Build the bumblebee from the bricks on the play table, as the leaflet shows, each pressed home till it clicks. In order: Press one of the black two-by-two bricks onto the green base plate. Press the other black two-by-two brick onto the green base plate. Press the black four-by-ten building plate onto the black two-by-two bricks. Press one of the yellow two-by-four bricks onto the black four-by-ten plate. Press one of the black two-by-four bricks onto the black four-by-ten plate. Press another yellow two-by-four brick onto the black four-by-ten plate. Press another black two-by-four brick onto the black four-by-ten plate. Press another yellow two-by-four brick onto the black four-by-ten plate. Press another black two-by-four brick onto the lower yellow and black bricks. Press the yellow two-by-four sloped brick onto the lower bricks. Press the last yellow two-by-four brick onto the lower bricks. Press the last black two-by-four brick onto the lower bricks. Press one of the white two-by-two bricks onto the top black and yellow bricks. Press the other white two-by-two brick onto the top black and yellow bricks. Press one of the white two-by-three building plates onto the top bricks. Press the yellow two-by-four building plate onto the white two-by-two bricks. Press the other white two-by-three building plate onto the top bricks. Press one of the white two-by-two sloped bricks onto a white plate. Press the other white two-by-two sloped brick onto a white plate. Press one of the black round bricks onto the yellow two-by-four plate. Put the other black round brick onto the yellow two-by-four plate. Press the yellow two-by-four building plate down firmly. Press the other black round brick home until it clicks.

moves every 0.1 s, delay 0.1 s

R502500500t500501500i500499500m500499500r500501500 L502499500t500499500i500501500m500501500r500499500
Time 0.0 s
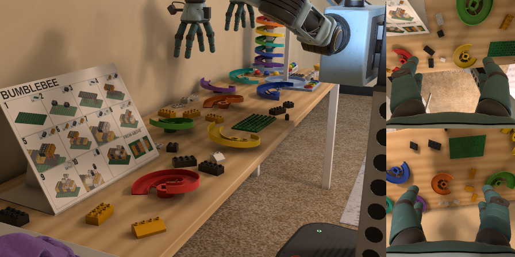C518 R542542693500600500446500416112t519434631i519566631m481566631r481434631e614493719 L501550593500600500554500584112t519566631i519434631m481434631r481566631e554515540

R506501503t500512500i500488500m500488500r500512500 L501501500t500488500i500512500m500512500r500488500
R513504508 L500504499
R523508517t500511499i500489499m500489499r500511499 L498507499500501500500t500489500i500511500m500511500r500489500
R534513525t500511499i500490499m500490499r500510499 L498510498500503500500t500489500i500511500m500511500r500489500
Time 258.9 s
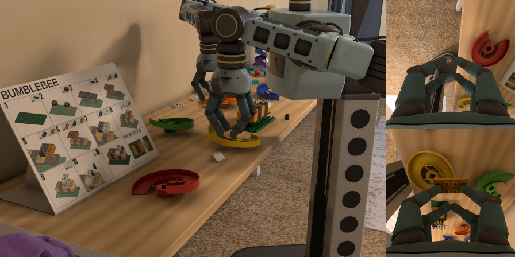C518 R515585605505599514406500533035t518475631i519526631m481507626r481494626e500526673 L520578493500600502409500541013t519514631i519485631m481486631r481514631e591542470

R518497501500491500500t500510497i500483495m500503501r500496501
R511498501500496499500t500506499i500489497m500509503r500491503
Rm500508503r500492503
hold
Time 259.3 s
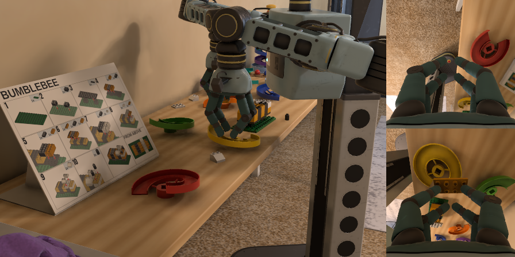C518 R521584605503599514402500521035t518475631i519526631m481512628r481489627e500525671 L520578493500600502409500541013t519514631i519485631m481486631r481514631e591542470

hold
B499499500
B496494496
B490486488
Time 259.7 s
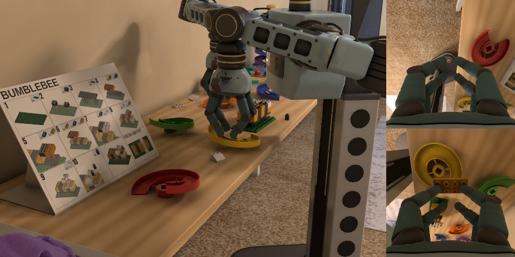C518 R521584605504599514402501521035t518475631i519526631m481515629r481486629e500525671 L520578493500600502409500541013t519514631i519485631m481486631r481514631e591542470

B482475480
R503499504 B475465473
R503499504 B469458467
B465453463
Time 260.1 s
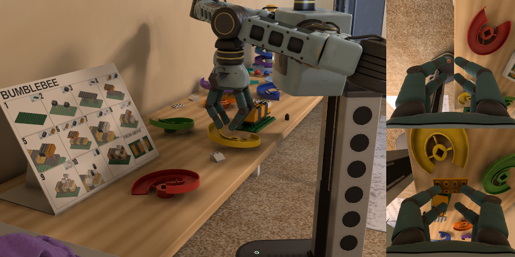C518 R529584622505599514404501528035t518475631i519526631m481515629r481485629e510525687 L521578510501600502412500547013t519514631i519485631m481486631r481514631e590542480

B463450460
B462449459
B462450460
B465453463
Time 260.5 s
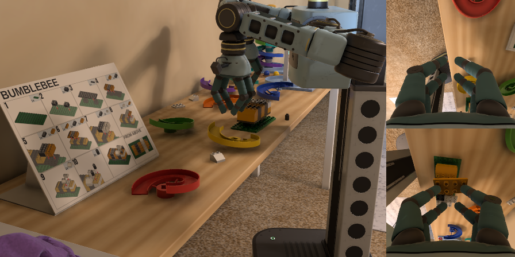C518 R544584648506599513407501538035t518475631i519526631m481515629r481485629e535525717 L525578537501600502417500556013t519514631i519485631m481486631r481514631e590542503

B470459467
B476467473
B482476481
B490485489
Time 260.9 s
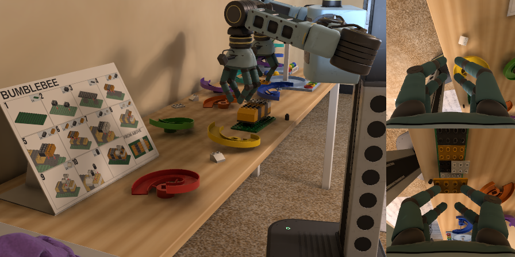C518 R563584673507599512412501547035t518475631i519526631m481515629r481485629e559526740 L532578565501600501424500565013t519514631i519485631m481486631r481514631e593542522

hold
hold
hold
hold
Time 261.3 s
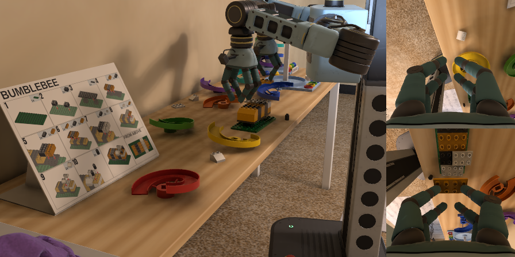C518 R565584676508599513412501548035t518475631i519526631m481515629r481485629e564526745 L532578568501600501424500565013t519514631i519485631m481486631r481514631e593542526

hold
hold
hold
hold
